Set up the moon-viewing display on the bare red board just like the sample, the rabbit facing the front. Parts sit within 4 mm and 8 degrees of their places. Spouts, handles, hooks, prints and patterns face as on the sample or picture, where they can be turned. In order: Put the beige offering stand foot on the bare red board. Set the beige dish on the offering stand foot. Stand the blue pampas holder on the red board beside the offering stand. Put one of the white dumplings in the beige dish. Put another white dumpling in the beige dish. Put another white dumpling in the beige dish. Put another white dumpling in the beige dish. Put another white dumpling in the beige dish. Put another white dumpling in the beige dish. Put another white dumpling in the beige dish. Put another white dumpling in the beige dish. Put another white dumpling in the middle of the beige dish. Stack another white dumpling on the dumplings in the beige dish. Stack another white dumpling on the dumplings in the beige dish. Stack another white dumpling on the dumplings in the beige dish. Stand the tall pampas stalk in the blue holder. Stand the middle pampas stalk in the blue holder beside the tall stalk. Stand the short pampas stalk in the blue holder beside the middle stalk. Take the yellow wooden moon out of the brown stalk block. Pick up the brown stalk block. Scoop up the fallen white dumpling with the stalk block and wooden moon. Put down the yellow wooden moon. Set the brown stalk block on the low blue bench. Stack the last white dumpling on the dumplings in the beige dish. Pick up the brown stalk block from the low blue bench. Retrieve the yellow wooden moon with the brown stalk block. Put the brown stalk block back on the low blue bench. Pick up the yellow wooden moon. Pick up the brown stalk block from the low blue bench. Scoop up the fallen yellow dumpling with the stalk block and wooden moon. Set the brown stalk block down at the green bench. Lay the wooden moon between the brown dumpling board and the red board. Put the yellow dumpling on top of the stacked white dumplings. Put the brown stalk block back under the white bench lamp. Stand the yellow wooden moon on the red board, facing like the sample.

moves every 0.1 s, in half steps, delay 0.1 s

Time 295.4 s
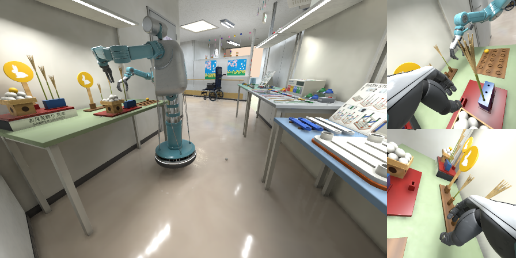C522 R318537620508599488418500442035t515522624i521569626m504574625e382506691 L339511539517598511564498423024t515472624i521434625m504433625e400472470

R412500560491508494500t500503500m500496500 L482564460484476519500
R408502541489510494500t500502499i500496499m500500499 L487556471489482516500e522496490
R407502516487510493500t500501500i500499500m500498500 L491538482492488511500e513498495
R418504482489510494500t500502500i500498500m500499500 L496518491
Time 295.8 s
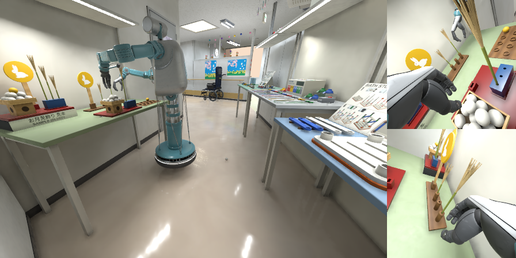C522 R299537631512597480415500447026t515526624i521566625m504567625e376501688 L335523530503600502576499435024t515472624i521434625m504434625e406472467

R434504454491510494500t501506499i499497499m500498500
R459504451495508495500t500501500i500501500m500499500
R479502463496504497500t500499500
R492502480 L500500500500500502500
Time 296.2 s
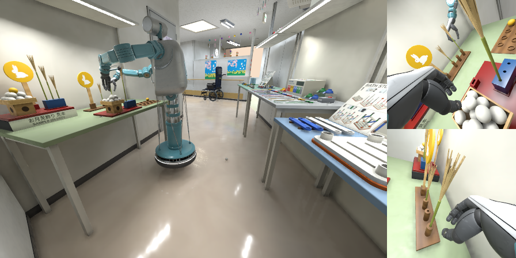C522 R285538625515595472412500453020t516530624i521563625m504566625e366495674 L334525529501600500578500437024t515473624i521434625m504434625e407472467

hold
L500500500500500500500
hold
L500500500
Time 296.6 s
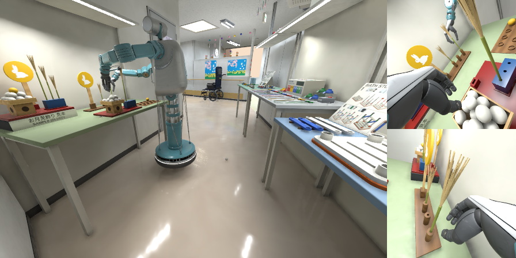C522 R284538622515594471412500453023t515528624i521566625m504566625e365494671 L334525529500600500578500437024t515472624i521434625m504434625e407472467

R503500495m500501500
R507500485
R514502472
R519502465
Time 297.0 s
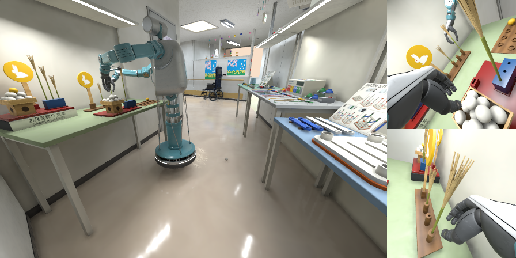C522 R285538620515595471412500453024t515528624i521566625m504567625e366495671 L334525529500600500578500437024t515472624i521434625m504434625e407472467

R516500469
R511498478
R506500489
hold
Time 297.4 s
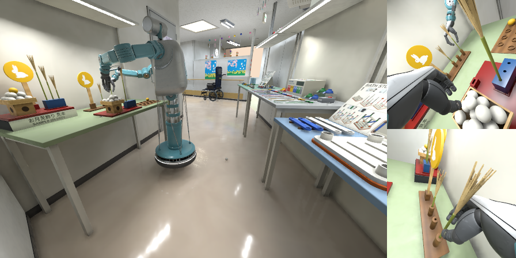C522 R288538614515595471412500453024t515528624i521566625m504567625e367497671 L334525529500600500578500437024t515472624i521434625m504434625e407472467

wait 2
Rt500504500i500495500m500495500
hold
Rt500504500i500495500
Rt500503500i500495500m500495500
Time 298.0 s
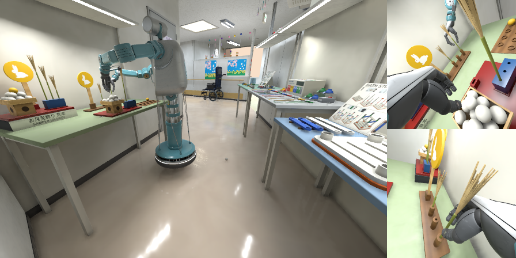C522 R288538614515595471412500453018t515530624i521563625m504563625e367497671 L334525529500600500578500437024t515472624i521434625m504434625e407472467

Rt500503500i500495500m500495500
Rt500503500i500495500m500495500
Rt500503500i500495500m500495500
Rt500504500i500495500m500495500
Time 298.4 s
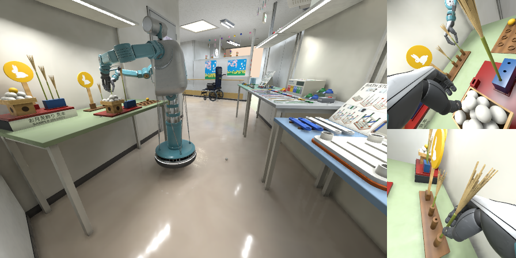C522 R288538614515595471412500453009t516534624i521557626m504558625e367497671 L334525529500600500578500437024t515472624i521434625m504434625e407472467

Ri500495500m500495500
Rt500504500m500496500
Rt499500500m500500499
Rt500504499i499496498m500500499
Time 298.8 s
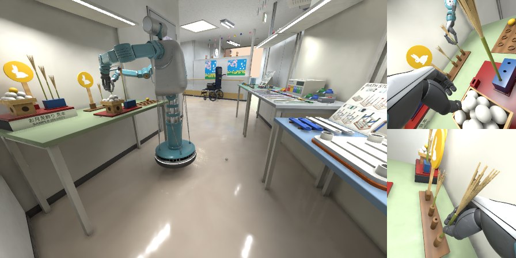C522 R288538614515595471412500453000t516537624i522552626m504552625e367497671 L334525529500600500578500437024t515472624i521434625m504434625e407472467

Rt500505498
Rm500498500
R500492500t501504499
R500480500
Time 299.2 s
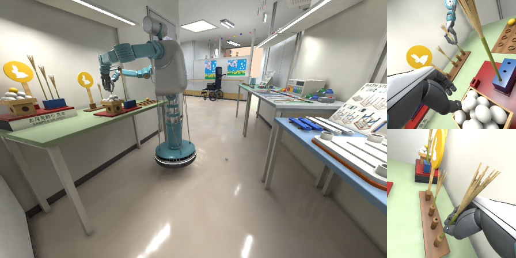C522 R288538614515595471412500453000t515538624i521551625m504552625e367497671 L334525529500600500578500437024t515472624i521434625m504434625e407472467

R498462500t501505499i500496499
R498444500
R500434500e487472516
R502432500
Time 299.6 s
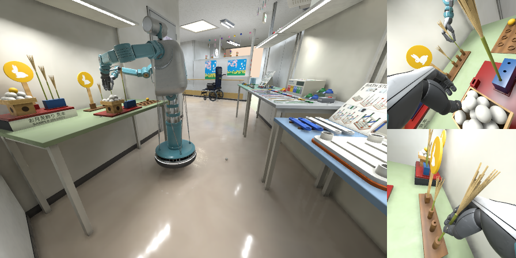C522 R288531614515595471412500453000t515538624i521551625m504552625e366495672 L334525529500600500578500437024t515472624i521434625m504434625e407472467

R512444492
R527466479
R548486463
R568494448500502500500
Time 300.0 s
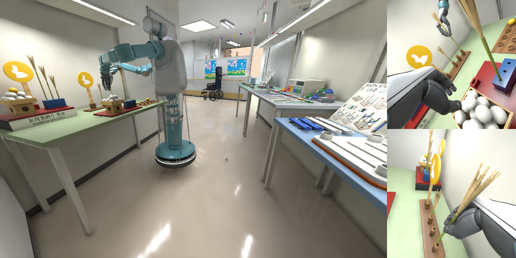C522 R291519612515595471412500453000t515538624i521550625m504552625e364491675 L334525529500600500578500437024t515472624i521434625m504434625e407472467

R582494439i499497499m500497498
R586496436t501506498
R584496435t501507498i499496499
R584496435500502498500
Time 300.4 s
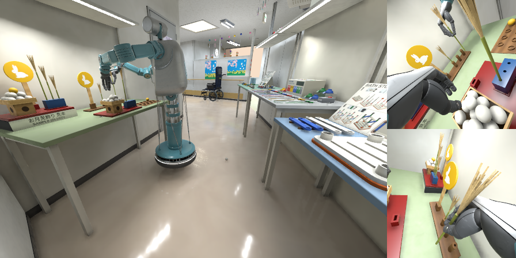C522 R307518600514595471411500454000t515538624i521551625m504551625e368497676 L334525529500600500578500437024t515472624i521434625m504434625e407472467

R584496435i500495498
R586496436
R584494435
R585496433500502500500
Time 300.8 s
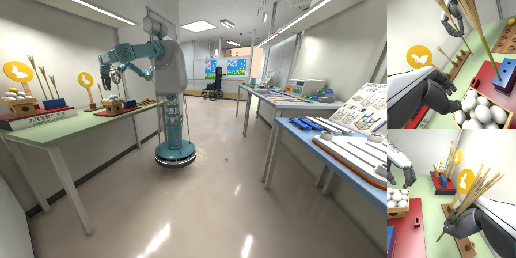C522 R325517587514595471410500455000t516538624i521549625m504552625e370502671 L334525529500600500578500437024t515472624i521434625m504434625e407472467

R584496435
R586496436i499498499
R582496439
R572496445
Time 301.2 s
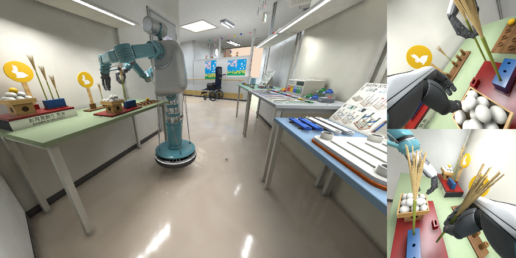C522 R343516573514595471410500456000t516538624i521550625m504552625e372506661 L334525529500600500578500437024t515472624i521434625m504434625e407472467

R553500460
R531510476t499506498i500498499e506504481
R515512489t499505498e503504496
R505508497i500498500e502502500
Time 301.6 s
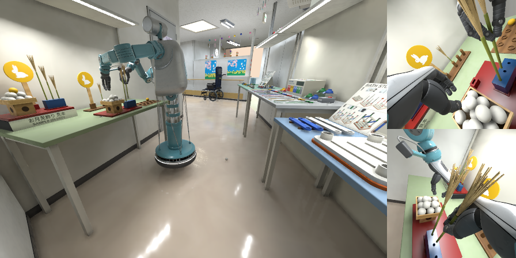C522 R355516564514595471410500456000t516538624i521550625m504552625e373508653 L334525529500600500578500437024t515472624i521434625m504434625e407472467

R500502500498502500500e500502500
Re500500502
R500500500500500500500
R500502500
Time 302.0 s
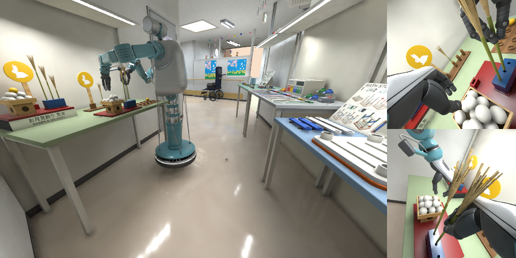C522 R356517564514594470410500457000t515538624i521551626m504552625e374509653 L334525529500600500578500437024t515472624i521434625m504434625e407473467

R500510500502500500500
R498516500
R498520498502500500500
R500518498
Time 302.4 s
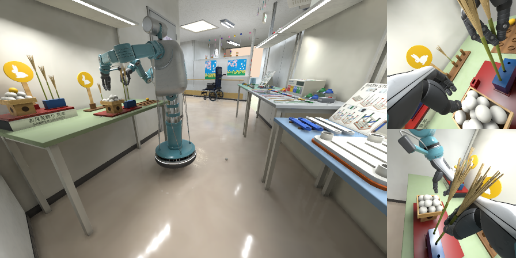C522 R356519564514595471410500457000t515538624i521551626m504552625e374509653 L334525529500600500578500437024t515472624i521434625m504434625e407472467

R500514500
R500512500
R500510500
R500506500
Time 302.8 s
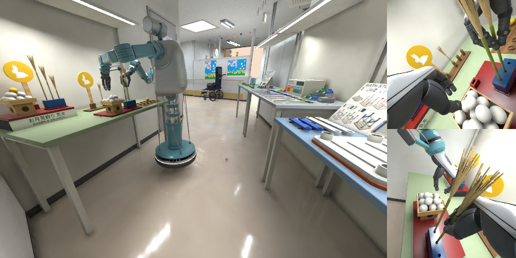C522 R356522564514595472410500457000t515538624i521551626m504552624e375510653 L334525529500600500578500437024t515472624i521434625m504434625e407472467

hold
hold
hold
R500514500502500500500
R498528498502500498500
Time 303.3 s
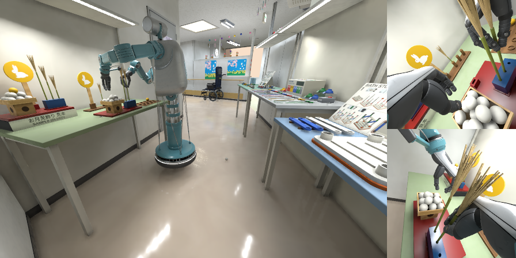C522 R356523564514595472410500457000t515538624i521551626m504552624e375510654 L334525529500600500578500437024t515472624i521434625m504434625e407472467

R496544497503500495500
R495550497503500495500
R496546499503500496500
R498532500500500498500
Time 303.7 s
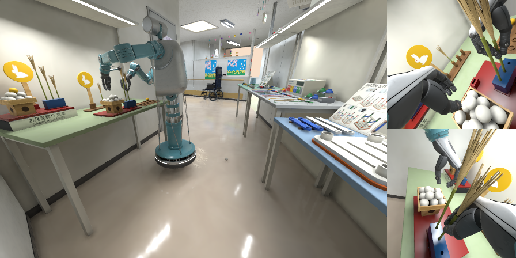C522 R355531563516595474410504457000t515538624i521551626m504552624e377513654 L334525529500600500578500437024t515473624i521434625m504434625e407472467

R500518500
hold
hold
Rt500503499i500499499m500499499
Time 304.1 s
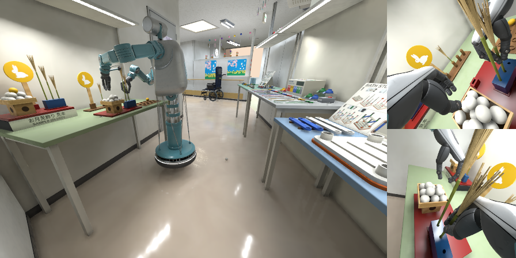C522 R355536563517595474410505457000t515538624i521551626m504551624e379514655 L334525529500600500578500437024t515472624i521434625m504434625e407472467

R500502500t500499500i500501500m500499500
Rm500501500
R500500500498500500500t500499500i500504501m500503501
Rt500499500i500505501m500504500
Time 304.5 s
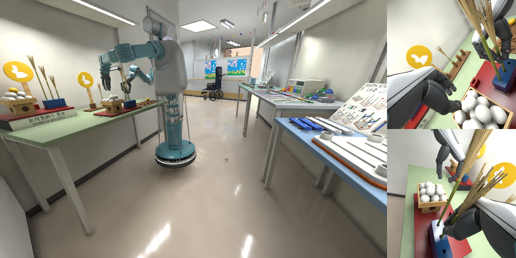C522 R355536563517595474410505457000t515535624i521549625m504551624e379514655 L334525529500600500578500437024t515472624i521434625m504434625e407472467

R502500500496500499500t500498500i500506501m500504500
R504498503490500498500t500492499i500515499m500509500
R505498507482500496500t500489500i500520500m500511501
R507498507480500498500t500493500i500514499m500509501
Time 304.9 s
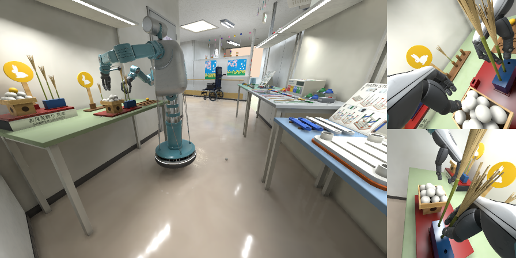C522 R355536563518593469410503457013t515530624i521557626m504559624e380515656 L334525529500600500578500437024t515472624i521434625m504434625e407472467

R507498507482502498500t500499501i500506500
R504500503488500498500t500502500
hold
hold
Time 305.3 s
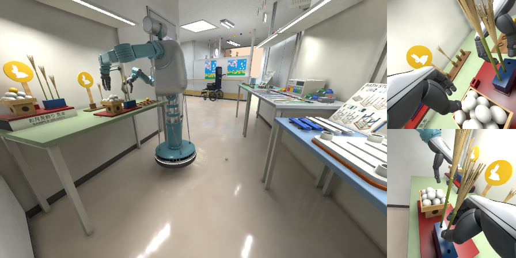C522 R356535564520589459410500457025t515527625i521567625m504566625e384518662 L334525529500600500578500437024t515472624i521434625m504434625e407472467

hold
R494498509
R484498519
R474500536500502500500e493488535
R466500548
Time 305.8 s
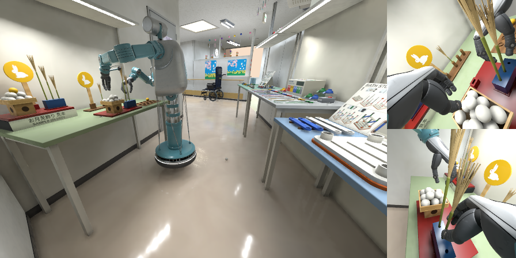C522 R355535566520589459410500457024t515527624i521567625m504566625e383517664 L334525529500600500578500437024t515472624i521434625m504434625e407472467

R445494552502506500500
R425490550502510500500
R413490548502512500500
R409490549504512501500
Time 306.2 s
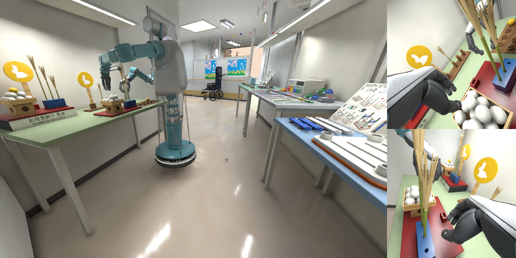C522 R343534576518589459408500461024t515527624i521567625m504566625e381514672 L334525529500600500578500437024t515472624i521434625m504434625e407472467

R407488549504512501500
R405488548504514503500
R405490546504514503500
R405496544504514501500
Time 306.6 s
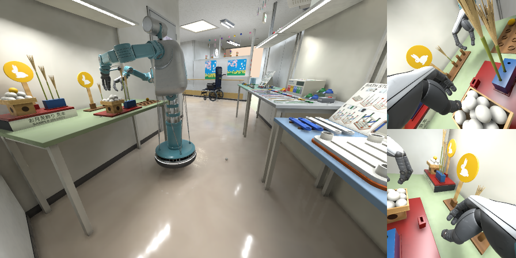C522 R323532586514591460405501469024t515527624i521567625m504566625e376508674 L334525529500600500578500437024t515472624i521434625m504434625e407472467

R403502538504514501500e471470490
R402512529504514503500e471470480
R402522519504514503500 L500500500
R404532511504514503500
